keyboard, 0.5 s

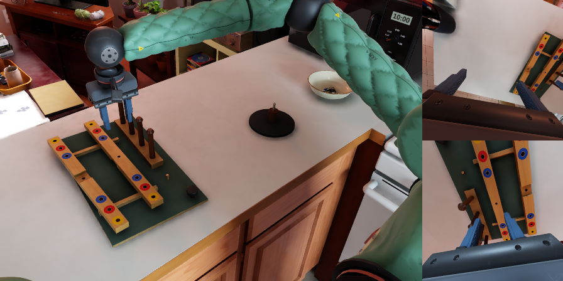R -227 580 804, -1 100 6, -83 3 -56, 49. L -519 412 585, 0 100 0, 73 0 69, 110. Camera 1655, 1 62 78, 100 -2 0

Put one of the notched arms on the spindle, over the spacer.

R> a87 f45 s42 k3 q4 l1
